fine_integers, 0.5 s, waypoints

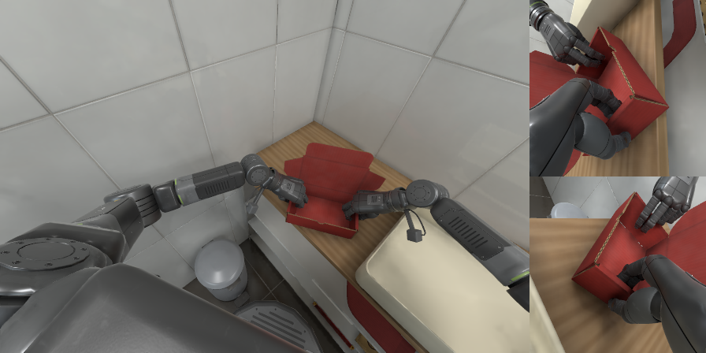R 485 -125 835, 16 0 -99, -8 100 -2, 5, tips 16 46 123, 24 66 124, 6 66 125, -10 44 57, -22 42 51. L 463 88 840, 35 -3 -94, -6 100 -5, 17, tips 15 -30 124, 24 -64 125, 6 -61 125, -11 -43 56, -22 -42 51. Base. Head 22 50. Camera 63 30 1448, 59 24 -77, 38 -93 0
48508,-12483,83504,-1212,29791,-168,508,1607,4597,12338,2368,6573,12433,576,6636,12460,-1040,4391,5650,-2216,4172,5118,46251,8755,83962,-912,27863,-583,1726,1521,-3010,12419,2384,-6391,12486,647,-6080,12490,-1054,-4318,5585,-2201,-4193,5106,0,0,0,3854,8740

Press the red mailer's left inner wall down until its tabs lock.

48197,-12748,82656,-1172,30008,-248,38,1891,6085,11717,2247,5974,12240,606,6290,12321,-1045,4312,5669,-2174,4171,5120,46251,8755,83762,-1122,27896,270,226,1517,-3334,12297,2286,-6371,12491,631,-5862,12359,-1054,-4218,5785,-2165,-4209,5097,-1,5,4,3867,8737
